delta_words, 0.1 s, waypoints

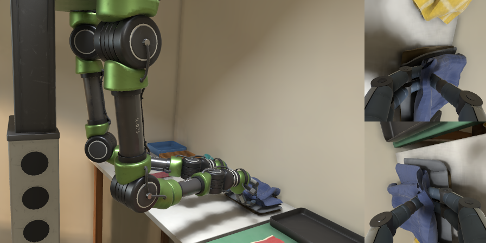R 305 519 1177, 59 69 42, -60 72 -35, 2, tips 0 -8 144, 12 11 146, -12 11 146. L 239 520 1280, 62 69 37, 57 -72 38, 2, tips 0 10 144, 12 -9 145, -12 -9 146. Base. Camera 1376, 1 20 98, 100 -6 0

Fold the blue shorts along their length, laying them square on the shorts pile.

R left 4 down 8 near 4 tipaway 1 tipright 1 close 2t500526484i500481490m500479490 L left 4 down 8 near 2 tipright 1 close 2t500476486i500518491m500520491 B500500500
